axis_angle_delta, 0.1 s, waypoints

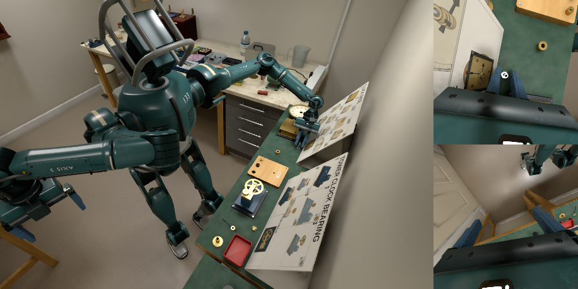R 212 -438 1151, 0 0 -100, 0 100 0, 110. L 394 500 885, 11 -47 -88, -97 -23 0, 21. Base. Camera 694 -318 1671, -53 47 -71, 69 72 -3

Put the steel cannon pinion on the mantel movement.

left position: 0.0 0.1 0.1; rotation: 0.47 -0.25 -0.85 0.5; gripper: 0.0
base: -0.1 0.1 0.0
